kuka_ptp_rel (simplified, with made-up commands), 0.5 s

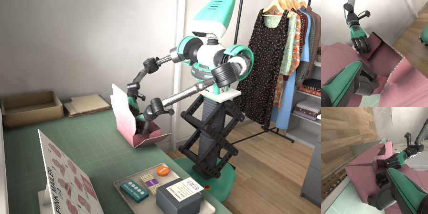R joints 60 47 -72 94 82 -29 -75, 577 -84 813, 64 9 -77, -9 100 4, 39, tips 14 21 124, 21 80 125, 4 70 125, -12 70 122, -28 72 109. L joints 102 32 -125 71 -31 38 85, 599 116 819, 27 -1 -96, 6 100 1, 0, tips 16 -41 124, 22 -54 126, 3 -50 124, -12 -46 121, -28 -49 109. Torso joints 239. Base. Camera 1115 1079 1440, -51 -77 -39, -84 54 3

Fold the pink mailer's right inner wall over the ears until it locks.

R: PTP_REL {A1 -1.63, A2 0.41, A3 -0.80, A4 2.65, A5 -15.50, A6 2.55, A7 10.55}
R: GRIP(15.3)
R: SET_thumb({thumb_x 0.4, thumb_y 7.6, thumb_z -1.3})
R: SET_index({index_x 0.1, index_y -6.6, index_z -0.3})
R: SET_middle({middle_x -0.2, middle_y -5.5, middle_z -0.6})
R: SET_ring({ring_x 0.0, ring_y -3.1, ring_z 0.0})
R: SET_little({little_x 0.3, little_y -2.7, little_z 0.0})
L: GRIP(0.1)
